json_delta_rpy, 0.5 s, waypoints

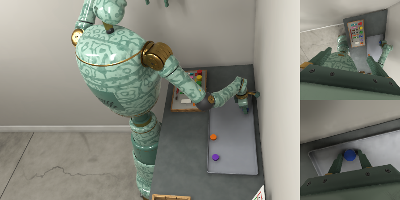R 321 -533 19, 7 -14 -99, -92 -39 -1, 47. L 345 -48 637, 0 0 -100, 0 -100 0, 110. Base. Camera -741 -917 1390, 48 51 -72, 53 -82 -23

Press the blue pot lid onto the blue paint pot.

{"right": {"position": {"x": 0.2, "y": -0.8, "z": 0.3}, "grip": 0.21}, "left": {"position": {"x": -0.6, "y": -0.4, "z": -0.3}}, "base": {"forward": 0.1, "left": -0.1, "turn_left": 0.0}}
